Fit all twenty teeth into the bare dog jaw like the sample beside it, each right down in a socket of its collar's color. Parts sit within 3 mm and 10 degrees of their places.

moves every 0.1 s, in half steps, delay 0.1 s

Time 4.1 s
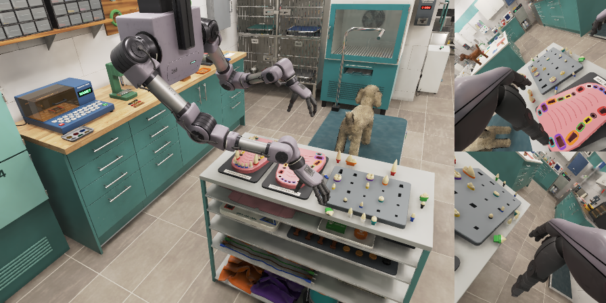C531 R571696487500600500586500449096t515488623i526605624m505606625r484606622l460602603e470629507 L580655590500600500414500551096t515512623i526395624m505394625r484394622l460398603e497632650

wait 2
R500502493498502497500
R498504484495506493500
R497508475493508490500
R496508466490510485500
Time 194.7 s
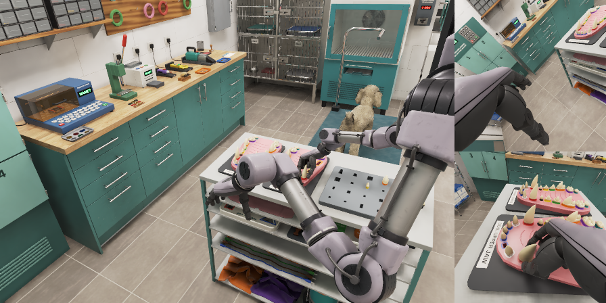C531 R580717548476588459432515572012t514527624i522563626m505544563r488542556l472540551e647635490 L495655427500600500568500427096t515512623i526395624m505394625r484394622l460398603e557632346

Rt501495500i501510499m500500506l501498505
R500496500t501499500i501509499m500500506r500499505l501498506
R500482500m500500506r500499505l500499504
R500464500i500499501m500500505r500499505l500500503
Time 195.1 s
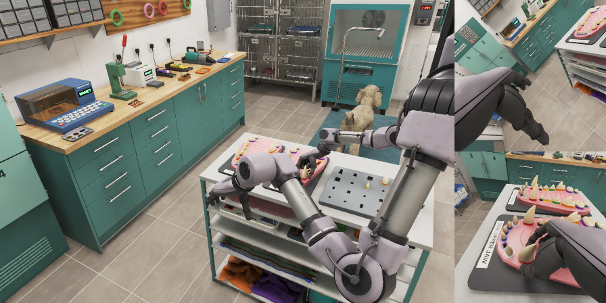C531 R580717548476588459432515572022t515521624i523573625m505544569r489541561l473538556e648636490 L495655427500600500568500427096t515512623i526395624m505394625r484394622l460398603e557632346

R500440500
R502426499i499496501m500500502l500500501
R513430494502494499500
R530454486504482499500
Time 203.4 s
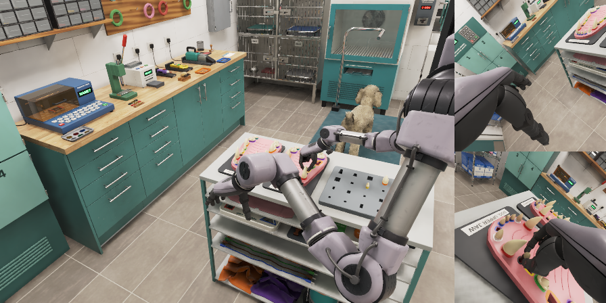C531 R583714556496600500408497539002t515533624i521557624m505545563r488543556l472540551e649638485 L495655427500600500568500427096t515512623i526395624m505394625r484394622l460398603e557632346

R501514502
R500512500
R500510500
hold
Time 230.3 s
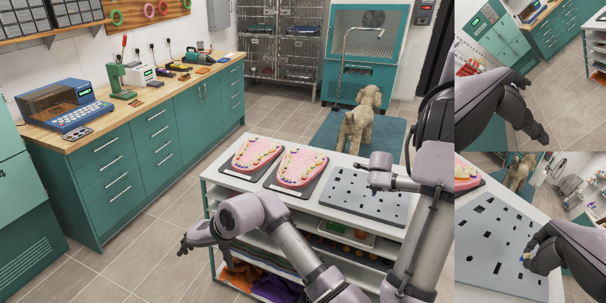C531 R636703498501600501564499577001t513534624i521555625m505544564r488541557l473539552e674640420 L480655384500600500580500441096t515512623i526395624m505394625r484394622l460398603e556632316

R390500563503488500500t505516495m500501499r500501499l500501499
R392500562501490502500
R393500564500490500500
R393498564502490499500
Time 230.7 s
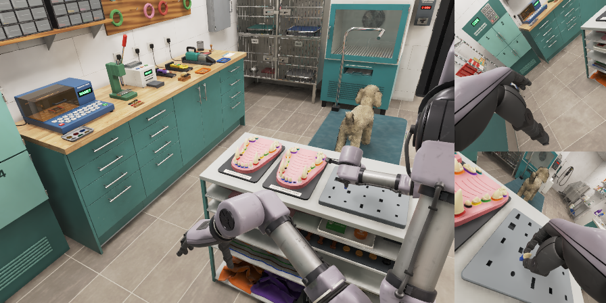C531 R612703512500600502557498582001t514534624i521555625m505545563r488543556l472540551e655646432 L480655384500600500580500441096t515512623i526395624m505394625r484394622l460398603e556632316

R394498561503490500500
R395500560501488502500
R396500561501488502500
R398502560501490502500
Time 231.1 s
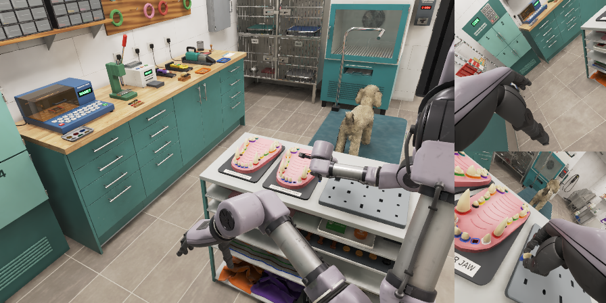C531 R589703526501600503551497586001t514534624i521555625m505545563r488543556l472540551e635646447 L480655384500600500580500441096t515512623i526395624m505394625r484394622l460398603e556632316

R409518552501492502500
R429532541501492502500
R462536522
R487532509
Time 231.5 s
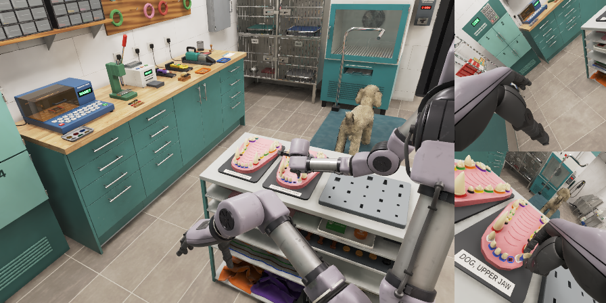C531 R569707537500600503545497589001t514534624i521555625m505545563r488543556l472540551e617639460 L480655384500600500580500441096t515512623i526395624m505394625r484394622l460398603e556632316

R498520501
hold
hold
hold
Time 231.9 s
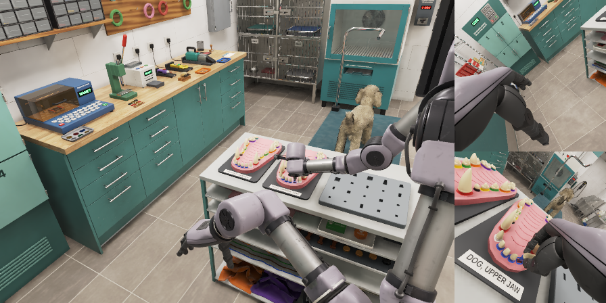C531 R567711539500600504544497590001t514534624i521555625m505545563r488543556l472540551e614637463 L480655384500600500580500441096t515512623i526395624m505394625r484394622l460398603e556632316

Rt506516495
hold
hold
R503504500501498502500
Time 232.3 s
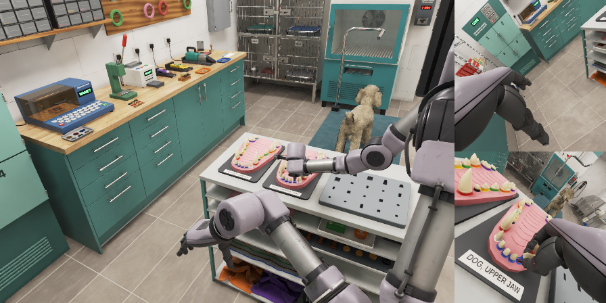C531 R567711538500600504544497590001t515534624i521555625m505545563r488543556l472540551e615637463 L480655384500600500580500441096t515512623i526395624m505394625r484394622l460398603e556632316

R504510502
R504514502
R501516502
R500518500
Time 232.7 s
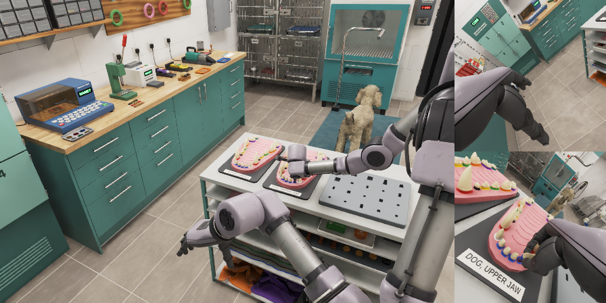C531 R568713539499600504543497590002t516534624i521555625m505545563r488543556l472540551e615637463 L480655384500600500580500441096t515512623i526395624m505394625r484394622l460398603e556632316

R500518500
R501516502
R500510500
hold
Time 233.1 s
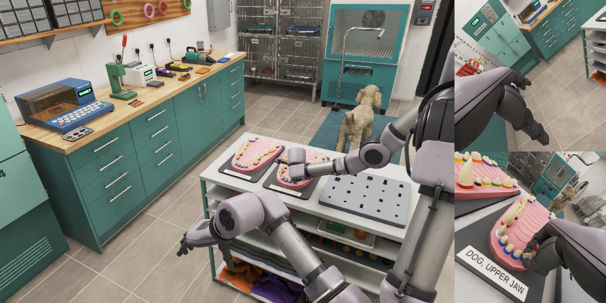C531 R568717539499600504543497590001t515534624i521555625m505545563r488543556l472540551e614637465 L480655384500600500580500441096t515512623i526395624m505394625r484394622l460398603e556632316

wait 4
R500502500t502508498i499492497
Rt500499500i500499500
Ri500501500
hold
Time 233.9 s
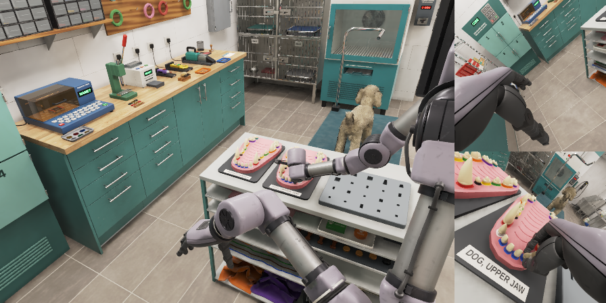C531 R568717539499600504543497590003t514532624i521556626m505545563r488543556l472540551e613636465 L480655384500600500580500441096t515512623i526395624m505394625r484394622l460398603e556632316

Rt501500500i500501500
Rt501499500
Rt501495500i501505500m500500501
Rt500490500i501511500m500499505r500498505l500499504
Rt500489500i501513500m500500506r500499505l501497505
R500494500t500490500i501511500m500500506r500500506l501498506
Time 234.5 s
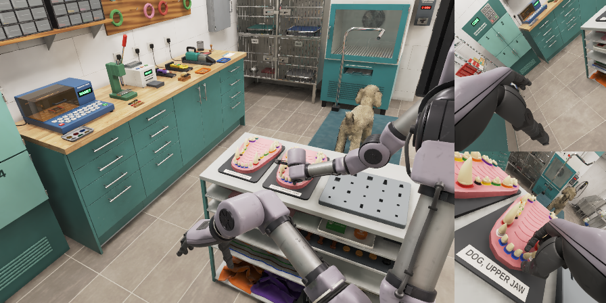C531 R568717539499600504543497590015t515525624i522565626m505545566r488541558l472539553e613636465 L480655384500600500580500441096t515512623i526395624m505394625r484394622l460398603e556632316

R500482500t500495500m500500505r500499505l500499504
R500470500502500499500t500499500m500499504r500499505l500500503
R506448505501502494500m500499504r500499503l500500502
R515430514501506487500
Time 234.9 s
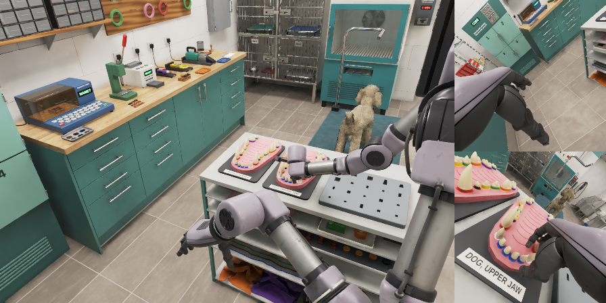C531 R568712539500600505543496590025t515518624i523573626m505544572r489540565l473538558e615637464 L480655384500600500580500441096t515512623i526395624m505394625r484394622l460398603e556632316

R529420531500512476500
R542420546500516466500
R548424554500518458500
R548438550498518460500
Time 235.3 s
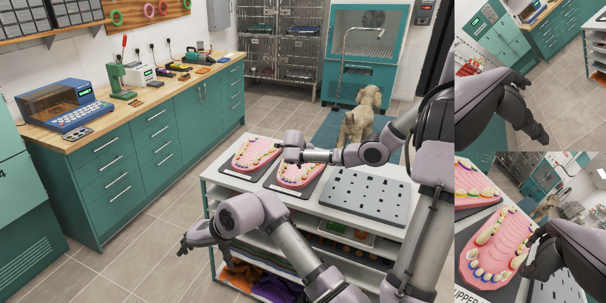C531 R576695546519598504550486586024t515519624i523573626m505544574r489540566l473538559e614636467 L480655384500600500580500441096t515512623i526395624m505394625r484394622l460398603e556632316

R534466534499512471500
R518492519498506484500
R509504506500504493500
hold
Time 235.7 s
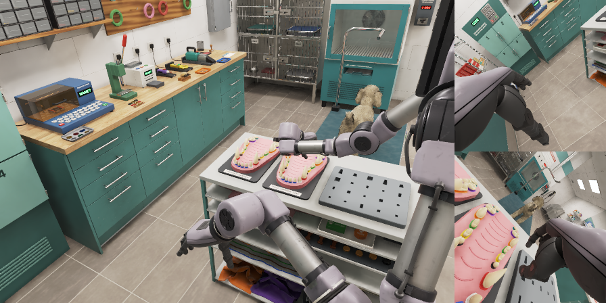C531 R583689552537593501553478582024t515519624i523573626m505544574r489540566l473538559e609630476 L480655384500600500580500441096t515512623i526395624m505394625r484394622l460398603e556632316

hold
hold
hold
hold
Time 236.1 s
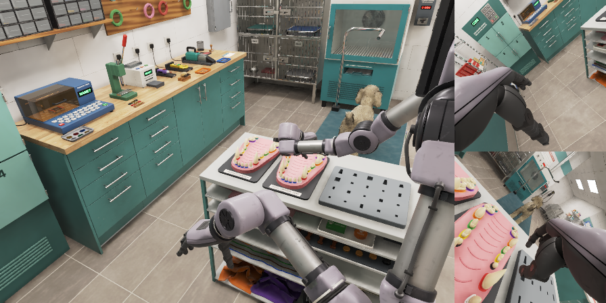C531 R583689552537593501554477581024t515519624i523573626m505544574r489540566l473538559e608630476 L480655384500600500580500441096t515512623i526395624m505394625r484394622l460398603e556632316

hold
hold
hold
hold
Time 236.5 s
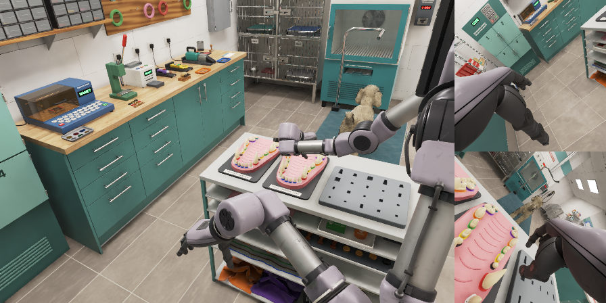C531 R583689552537593501554477581024t515519624i523573626m505544574r489540566l473538559e608630476 L480655384500600500580500441096t515512623i526395624m505394625r484394622l460398603e556632316

done
